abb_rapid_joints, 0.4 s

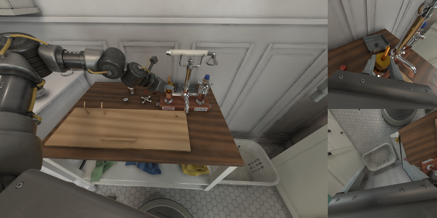R joints -27 146 44 97 -83 48 134, 470 -358 272, 1 0 -100, 0 100 0, 110. L joints 110 44 -110 117 -30 -22 -61, 621 140 135, 67 -51 -54, -61 -79 0, 36. Torso joints 579. Base. Head 16 44. Camera 127 25 459, 69 20 -70, 28 -96 0
T_ROB_R: MoveAbsJ [-26.8,146.4,43.5,96.7,-83.3,47.7,134.4], vmax, fine, tool0;
T_ROB_R: g_MoveTo 110.0;
T_ROB_L: MoveAbsJ [110.3,43.9,-109.5,117.3,-30.3,-21.8,-60.9], vmax, fine, tool0;
T_ROB_L: g_MoveTo 35.7;
Set_torso [578.9];
Set_base [0.0,0.0,0.0];
Set_head [16.0,44.2];

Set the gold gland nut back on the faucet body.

T_ROB_R: MoveAbsJ [-26.8,146.4,43.5,96.7,-83.4,47.7,134.4], vmax, fine, tool0;
T_ROB_L: MoveAbsJ [105.9,41.9,-110.4,88.3,-22.4,38.3,-100.4], vmax, fine, tool0;
T_ROB_L: g_MoveTo 20.1;
Set_base [0.1,0.0,-0.1];
